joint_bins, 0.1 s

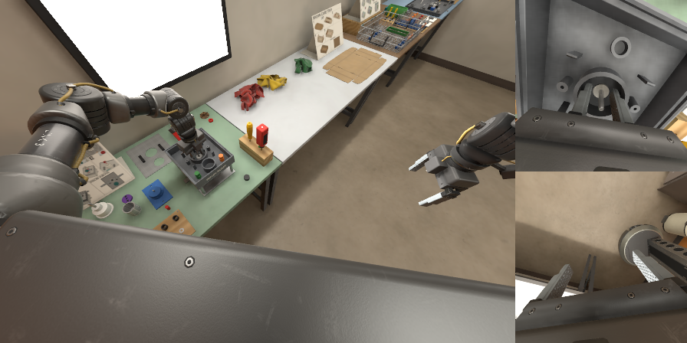R joints 116 64 -122 118 -77 5 -125, 419 -440 1127, 0 0 -100, -100 6 0, 110. L joints 78 37 -108 74 -63 -2 8, 559 358 932, 0 0 -100, 87 -50 0, 34. Torso joints 910. Base. Camera 117 9 1590, 51 8 -86, 15 -99 0

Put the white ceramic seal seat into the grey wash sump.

128 128 128 128 128 128 128 255 130 129 129 130 126 128 129 96 128 128 128 128
